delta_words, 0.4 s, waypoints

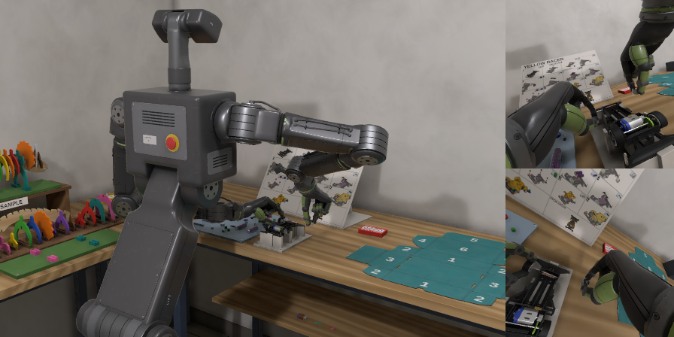R 189 597 1779, -6 100 6, 73 0 68, 6, tips 16 31 124, 16 58 125, 7 45 64, -10 43 57, -22 41 51. L 86 619 1852, 76 64 8, -49 65 -58, 8, tips 16 -31 124, 16 -62 125, 7 -45 62, -10 -43 56, -22 -41 51. Base. Camera 664, 0 23 97, 100 0 0

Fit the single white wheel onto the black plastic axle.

R right 0 tipaway 0 close 6t501508498i501492497m500500500r500500500l500500500 L right 1 down 1 near 1 tipaway 0 close 8t502483495i502516495r500500500l500500500 B500500500
